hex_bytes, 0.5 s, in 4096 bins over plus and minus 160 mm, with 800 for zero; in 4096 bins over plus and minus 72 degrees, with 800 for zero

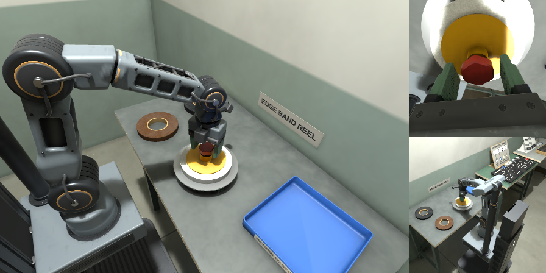R 16 487 494, -1 100 0, 88 0 -48, 64. Base. Camera 1421, 1 67 74, 100 -2 0

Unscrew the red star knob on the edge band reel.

7FF7FF854800800800BE9800800800
